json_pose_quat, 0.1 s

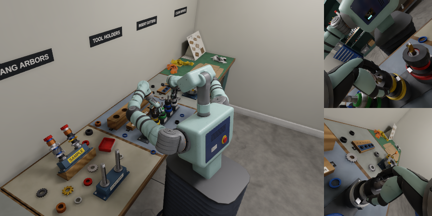R 553 -363 130, 0 0 -100, 35 -94 0, 42, tips 13 12 104, 20 67 105, 5 66 105. L 471 -73 131, 0 0 -100, 92 39 0, 42, tips 13 -11 104, 20 -66 105, 5 -66 105. Base. Camera -392 842 1002, 55 -63 -55, -72 -69 6
{"right": {"position": [0.553, -0.363, 0.130], "rotation": [0.002, -0.984, -0.177, 0.001], "gripper": 0.042, "thumb": [0.013, 0.012, 0.104], "index": [0.020, 0.067, 0.105], "middle": [0.005, 0.066, 0.105]}, "left": {"position": [0.471, -0.073, 0.131], "rotation": [0.002, -0.554, -0.833, 0.000], "gripper": 0.042, "thumb": [0.013, -0.011, 0.104], "index": [0.020, -0.066, 0.105], "middle": [0.005, -0.066, 0.105]}, "base": [0.000, 0.000, 0.000]}

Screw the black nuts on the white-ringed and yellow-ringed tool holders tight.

{"right": {"rotation": [0.002, -0.983, -0.182, 0.002], "gripper": 0.027, "thumb": [0.014, 0.020, 0.104], "index": [0.019, 0.063, 0.105], "middle": [0.005, 0.063, 0.105]}, "left": {"position": [0.471, -0.073, 0.132], "rotation": [0.003, -0.550, -0.835, -0.001], "gripper": 0.028, "thumb": [0.013, -0.019, 0.103], "index": [0.020, -0.062, 0.105], "middle": [0.005, -0.062, 0.104]}}
